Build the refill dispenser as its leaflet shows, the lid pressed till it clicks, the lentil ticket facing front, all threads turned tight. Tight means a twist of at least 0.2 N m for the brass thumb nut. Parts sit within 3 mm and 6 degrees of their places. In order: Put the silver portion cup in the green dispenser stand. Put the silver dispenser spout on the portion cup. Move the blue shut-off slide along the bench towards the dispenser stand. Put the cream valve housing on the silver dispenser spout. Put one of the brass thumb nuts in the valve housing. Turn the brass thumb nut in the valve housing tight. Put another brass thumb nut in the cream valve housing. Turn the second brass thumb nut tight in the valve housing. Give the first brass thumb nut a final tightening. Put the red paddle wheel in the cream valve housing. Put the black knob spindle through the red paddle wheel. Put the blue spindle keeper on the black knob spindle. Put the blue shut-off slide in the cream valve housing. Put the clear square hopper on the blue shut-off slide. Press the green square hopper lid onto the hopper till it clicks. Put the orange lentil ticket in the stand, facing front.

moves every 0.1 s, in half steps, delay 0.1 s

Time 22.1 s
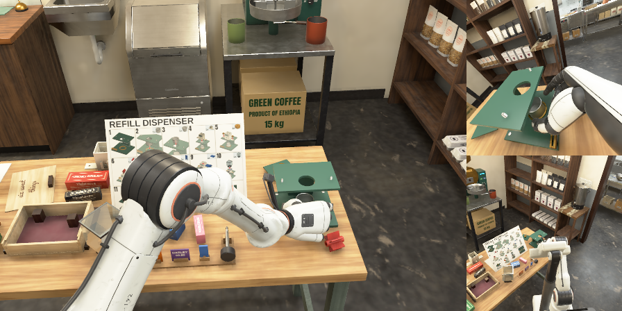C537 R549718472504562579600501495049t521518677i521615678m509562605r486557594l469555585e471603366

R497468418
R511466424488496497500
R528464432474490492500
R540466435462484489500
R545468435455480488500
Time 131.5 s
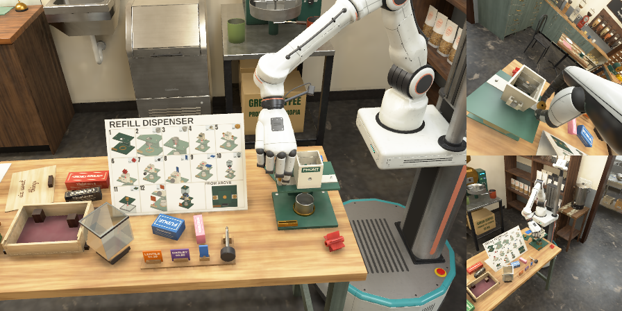C537 R531695483500600500506500400013t523541677i522589679m509563599r486559588l470558580e609589557

Rt486502500i513498500
Rt482507500i516493500
Rt487510499i512491499
Rt496509499i504492499
Rt504509499i497491498
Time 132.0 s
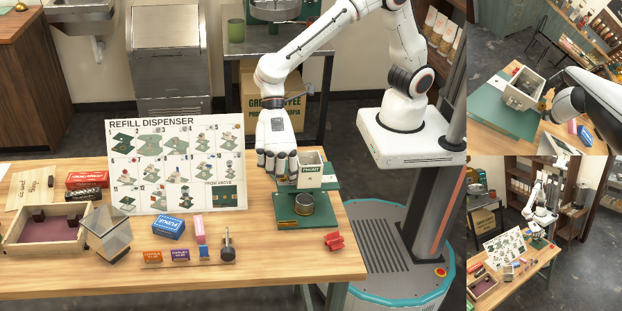C537 R532695483500600500506500400001t503549676i540581678m509563599r486559588l470558580e609589557

Rt508509499i495491498
Rt509506500i496494499
Ri496496499
Rt509505499i495496498
Rt510505499i494497498
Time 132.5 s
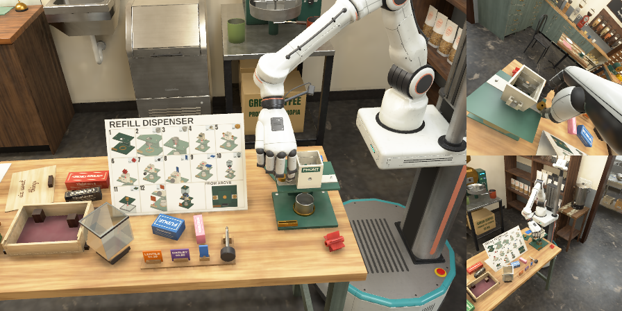C537 R531695483500600500506500400000t507550677i535579678m509563599r486559588l470558580e609589557

Rt512505498i494496497
Rt513506498i494496498
Rt512507498i493494498
Rt512508498i494493498
Rt510509497
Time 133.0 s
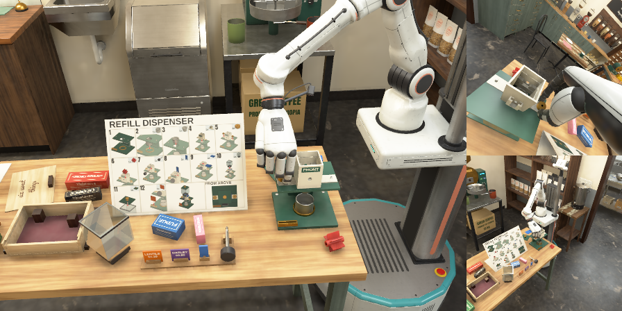C537 R531695483500600500506500400009t518544677i524586679m509563599r486559588l470558580e609589557

Rt506500500i498501500
Rt503497500i499504500
Rt502496500i499505500
Rt496497499i502503499
Rt488500499i510500499
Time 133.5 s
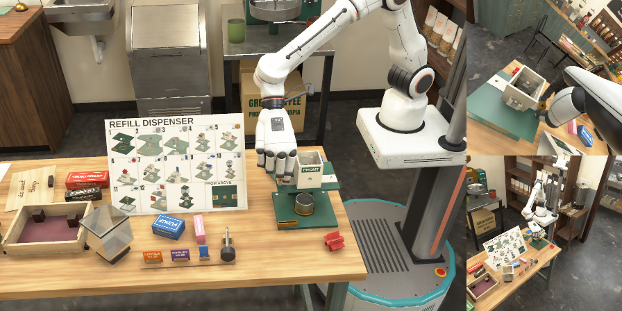C537 R532695483500600500506500400014t523541677i522590679m509563599r486559588l470558580e609589557

Rt483505500i516495500
Rt484509500i515492500
Rt492509500i507491500
Rt501509500i499491499
Rt507509499i495490498
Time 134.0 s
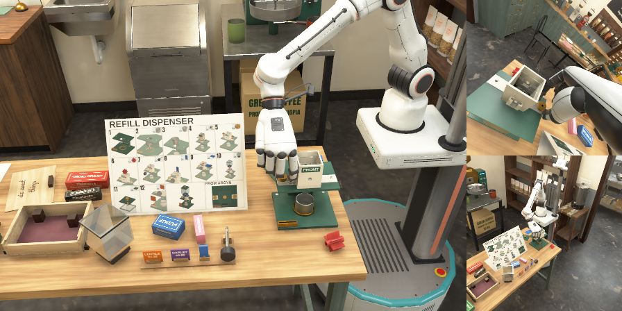C537 R532695483500600500506500400001t503549676i540581678m509563599r486559588l470558580e609589557

Rt508509499i495491498
Rt508506499i496495498
Rt509505500i496496498
Rt510504499i494496498
Rt512504499i494496498
